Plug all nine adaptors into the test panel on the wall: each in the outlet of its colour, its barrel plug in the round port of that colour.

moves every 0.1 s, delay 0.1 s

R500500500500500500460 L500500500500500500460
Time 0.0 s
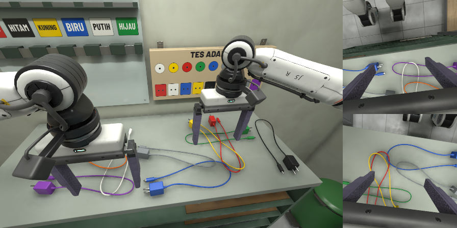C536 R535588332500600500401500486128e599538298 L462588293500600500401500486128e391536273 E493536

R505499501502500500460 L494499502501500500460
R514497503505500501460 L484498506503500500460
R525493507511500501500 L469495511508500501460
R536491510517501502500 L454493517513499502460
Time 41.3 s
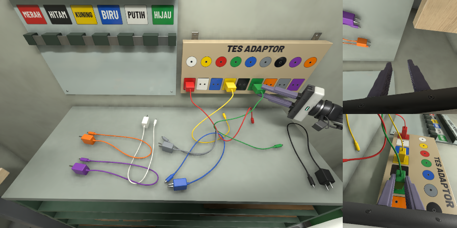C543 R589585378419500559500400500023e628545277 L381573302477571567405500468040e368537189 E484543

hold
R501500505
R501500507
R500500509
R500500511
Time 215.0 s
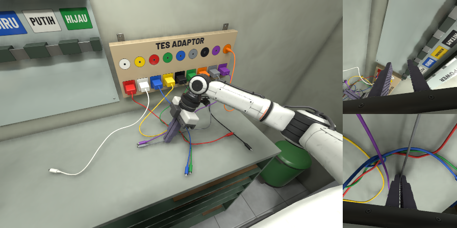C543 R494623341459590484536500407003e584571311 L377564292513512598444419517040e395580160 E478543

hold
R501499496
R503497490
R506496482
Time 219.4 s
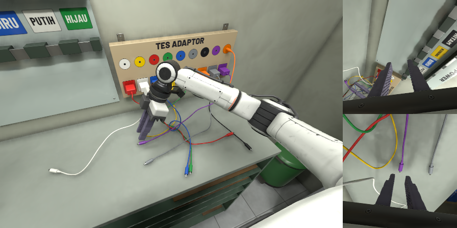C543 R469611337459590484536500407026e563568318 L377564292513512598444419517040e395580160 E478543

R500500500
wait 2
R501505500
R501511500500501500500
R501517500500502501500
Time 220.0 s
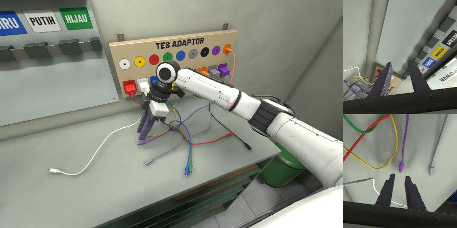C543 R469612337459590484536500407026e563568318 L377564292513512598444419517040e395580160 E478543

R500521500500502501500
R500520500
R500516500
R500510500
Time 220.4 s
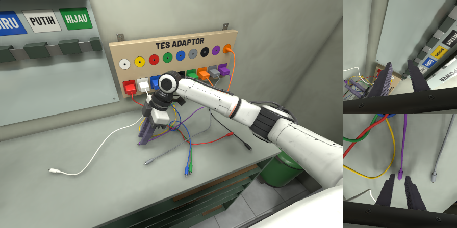C543 R469620337458590485533500406026e565572316 L377564292513512598444419517040e395580160 E478543

R500507499
hold
R500501500
hold
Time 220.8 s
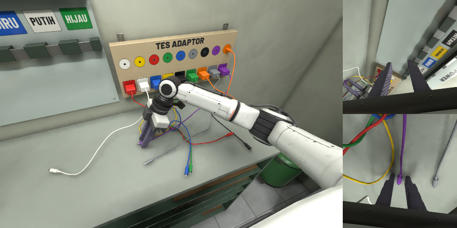C543 R469624337458590485533500406026e565573315 L377564292513512598444419517040e395580160 E478543

hold
R500500500500501500474
hold
hold
hold
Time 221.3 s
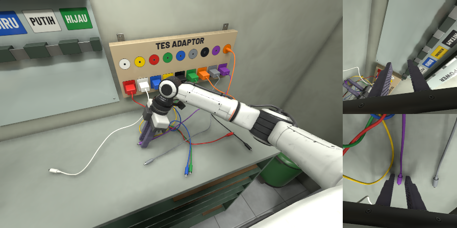C543 R469624337458590486533500405024e565573315 L377564292513512598444419517040e395580160 E478543

hold
hold
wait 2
R500489499e501492504
R501477499
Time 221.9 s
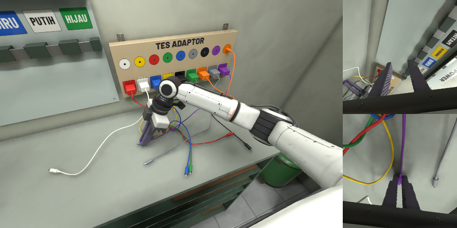C543 R469624337458590486533500405011e565573315 L377564292513512598444419517040e395580160 E478543

R503469500501501500500
R506465502501503499500
R508463505501506499500
R509464508502508500500
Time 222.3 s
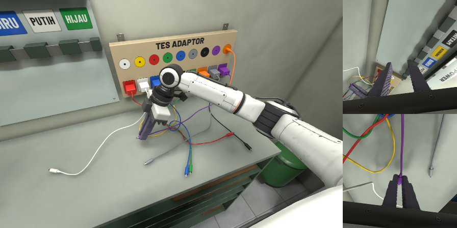C543 R471611338458590488530501405011e567568318 L377564292513512598444419517040e395580160 E478543

R512466511503509500500
R515468514503511500500
R516469516503513500500
R517469516504514499500
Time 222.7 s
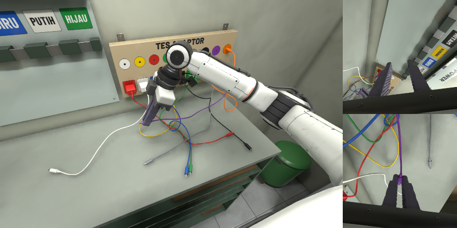C543 R476596342457590498516505401011e571561319 L377564292513512598444419517040e395580160 E478543

R518470517504514499500
R518470518504514500500
R519471518504515500500
R520471518504516499500
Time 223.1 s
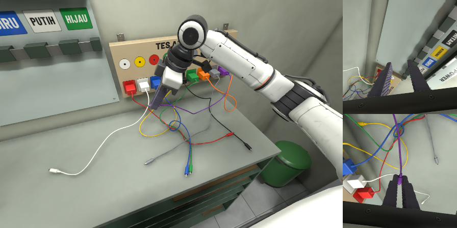C543 R484582350458590512495511401011e575555320 L377564292513512598444419517040e395580160 E478543

R521471519504516499500
R521472519504516499500
R523472521504517499500
R526471522504519499500
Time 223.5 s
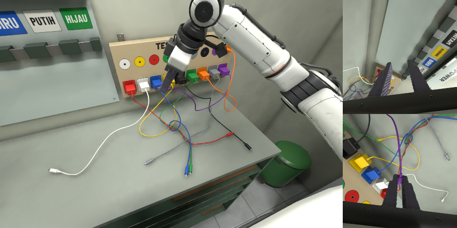C543 R493570358464589527471517406011e578549321 L377564292513512598444419517040e395580160 E478543

R530471523505521498500
R534472525506522498500e505478500
R539476527505523497500e511475498
R544482529505524497500e511479496 Le500499500
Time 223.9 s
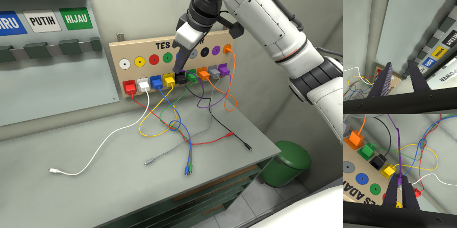C543 R505557369477587543444524421011e580541321 L377564292513512598444419517040e395580160 E478543

R547491530505523496500e511489496
R550500530504521495500e510496496
R553507529503519494500
R553512528503516494500
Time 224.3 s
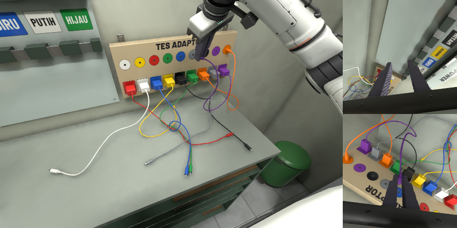C543 R526553382499585553422533446011e585535319 L377564292513512598444419517040e395580160 E478543

R550512531503513495500
R544511534502510495500
R529508535501506496500
R514506534501503498500
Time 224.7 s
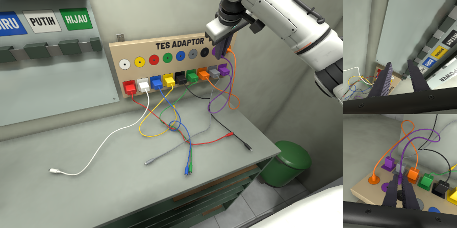C543 R548557396516582554416540464011e589536318 L377564292513512598444419517040e395580160 E478543

R503505528
R497504519
R495502510
hold
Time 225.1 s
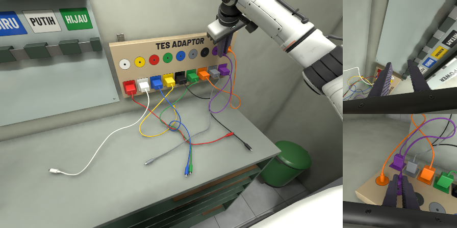C543 R551560408520582554415542467011e583536320 L377564292513512598444419517040e395580160 E478543

hold
hold
R499500502501500500500
R499500505
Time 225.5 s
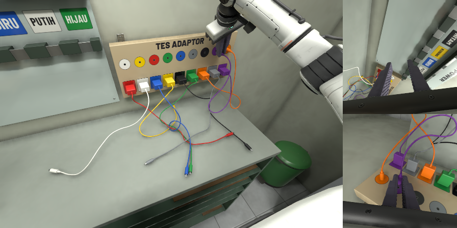C543 R551560409519582555416542467011e583536320 L377564292513512598444419517040e395580160 E478543

R498500506
R497500506
R498500506
R498500505
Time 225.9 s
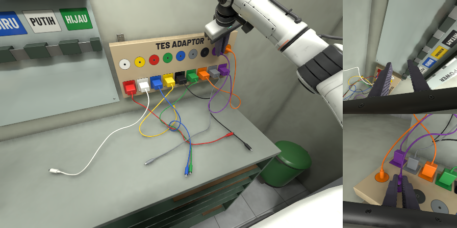C543 R550560411520581555416542467011e581536321 L377564292513512598444419517040e395580160 E478543

R498500503
hold
hold
hold
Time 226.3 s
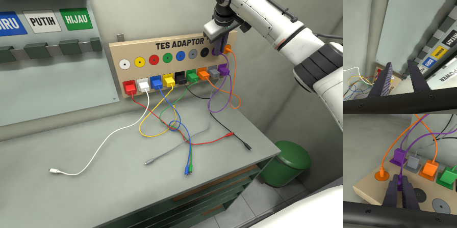C543 R549560412520581555416543467011e579535321 L377564292513512598444419517040e395580160 E478543

R498500503
R498500506
R497500507
R497500508
R496500510
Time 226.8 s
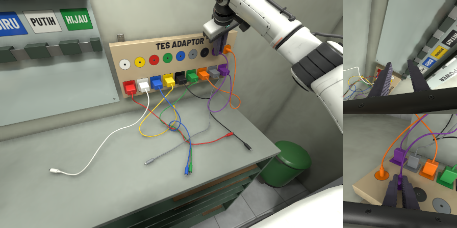C543 R549560413520582554416542467011e577535322 L377564292513512598444419517040e395580160 E478543

R496500512
R496500511
R495500513
R495500515502499501500
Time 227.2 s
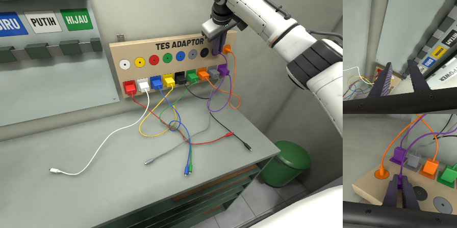C543 R548560415520582553415542467011e575534323 L377564292513512599444419517040e395580161 E478543

R499503503500500500500
hold
hold
R499502503
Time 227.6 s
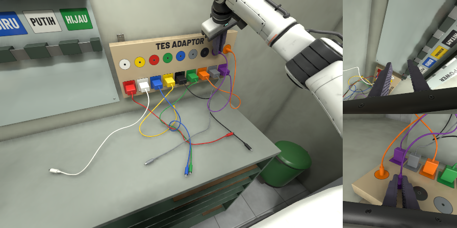C543 R549560414521583552415542467011e574534323 L377564292513512598444419517040e395580160 E478543

hold
R499502502501499500515
R500502500
R501502498
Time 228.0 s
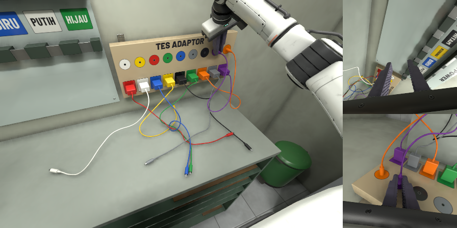C543 R549560414521583552416542467011e575534323 L377564292513512598444419517040e395580160 E478543

hold
hold
R501500499
R500501500
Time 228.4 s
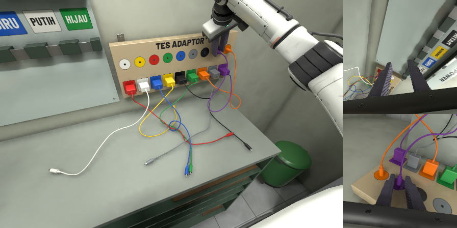C543 R549561413521582553416542467026e576535322 L377564292513512598444419517040e395580160 E478543

hold
hold
hold
hold
R500491492
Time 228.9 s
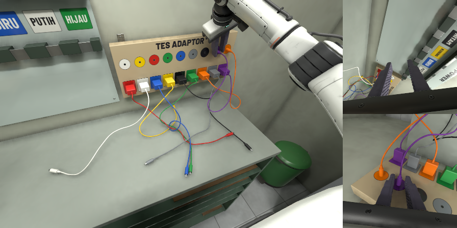C543 R549561413521582553416542467026e576535322 L377564292513512598444419517040e395580160 E478543

R498482483
R492477472499497501500
R483479462498493501500
R471494459496488501500
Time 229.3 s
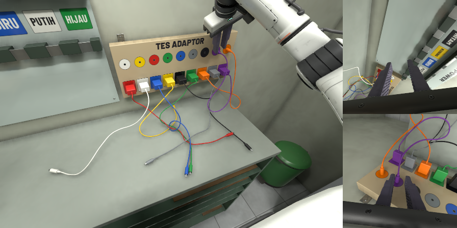C543 R546553404518583553417542464026e579533321 L377564292513512598444419517040e395580160 E478543

R461512460494483502500
R457525464493479502500e508512497
R457529468493477502500
R458530469493476503500
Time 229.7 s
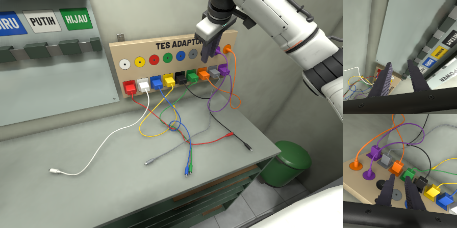C543 R530559387503587550429537440026e584537320 L377564292513512598444419517040e395580160 E478543

R459529468493475503500
R462527467492475503500
R463526466492475503500
R465525465493475503500
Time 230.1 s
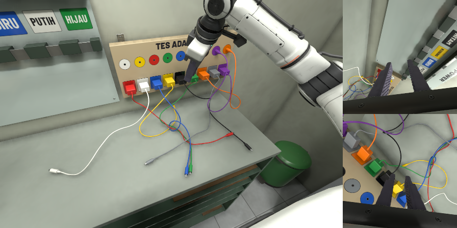C543 R513571373483591537455527415026e585544319 L377564292513512598444419517040e395580160 E478543

R467524464493474503500
R469523462493474503500
R471523460493475503500
R473522459493475503500e494511500
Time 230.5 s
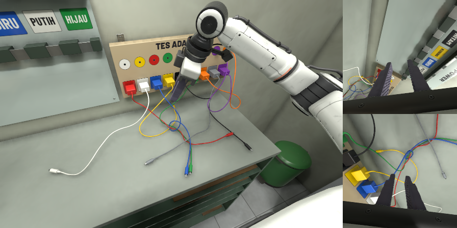C543 R499582356468593518491516402026e584550319 L377564292513512598444419517040e395580160 E478543

R474522458493475503500e493511500
R475523456493475503500
R476524454493476502500
R477526453493478502500
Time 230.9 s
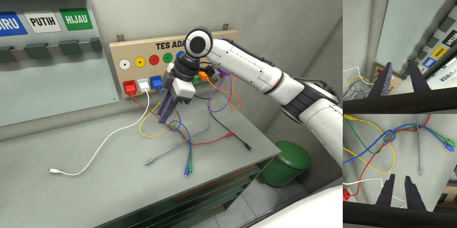C543 R488592337462592495528506404026e581556318 L377564292513512598444419517040e395580160 E478543

R477528455494480502500
R481529463496484502500
R486529472497489502500
R492526485498494501500
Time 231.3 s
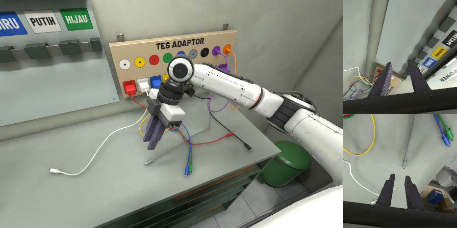C543 R479604319464590477553500415026e574564318 L377564292513512598444419517040e395580160 E478543

R497520495
R500511500
hold
hold
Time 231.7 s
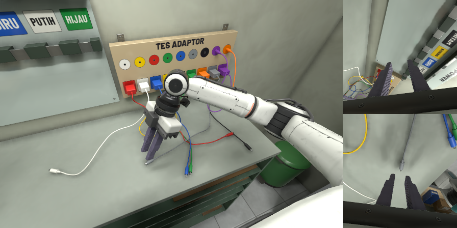C543 R478611317464590475556500417026e573568316 L377564292513512598444419517040e395580160 E478543

hold
R501505500
R503511500
R504517501
R503521501
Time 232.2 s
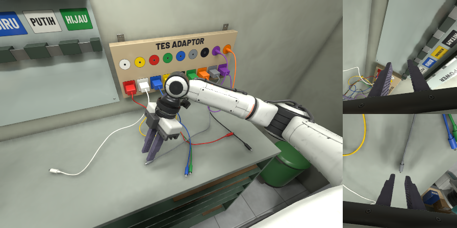C543 R478614317464590475556499417026e574569316 L377564292513512598444419517040e395580160 E478543

R501520500
R501516500501500500500
R500511500
R500507500
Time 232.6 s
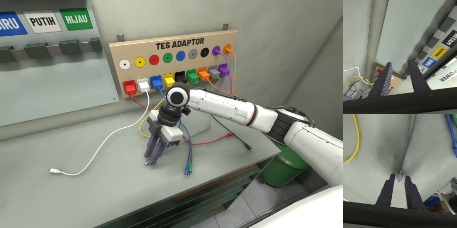C543 R479622317464590476556500417026e575572314 L377564292513512598444419517040e395580160 E478543

R500503500
R500501500
hold
hold
R500500500500500500474
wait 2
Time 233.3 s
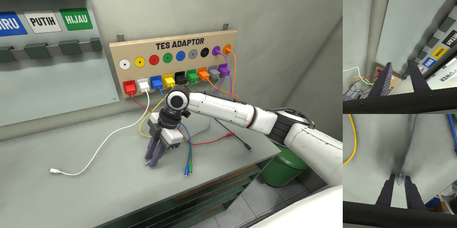C543 R479624317464590476556500417026e575573313 L377564292513512598444419517040e395580160 E478543

hold
hold
hold
hold
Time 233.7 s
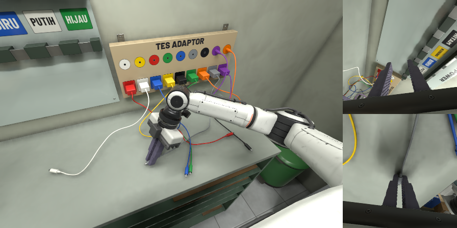C543 R479624317464590476556500417010e575573313 L377564292513512598444419517040e395580160 E478543

hold
R500488500
R500475501500501500500
R501461504499504499500
R501451508497508499500e498478511
